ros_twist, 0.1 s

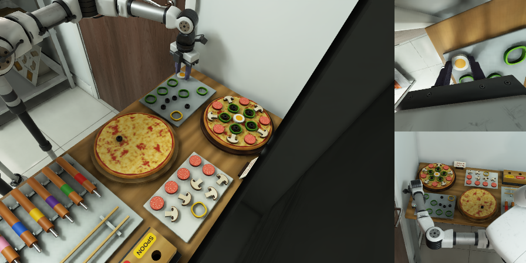R 791 180 24, -1 0 -100, 65 -76 -1, 41. Base. Camera 669 -612 674, 17 59 -79, 98 -14 11

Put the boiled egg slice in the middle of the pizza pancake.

twist: {linear: {x: -0.021, y: -0.035, z: 0.104}, angular: {x: 0.00, y: 0.00, z: 0.00}}
gripper: {position: 0.040}
cmd_vel: {linear: {x: 0.000, y: 0.000}, angular: {z: 0.00}}
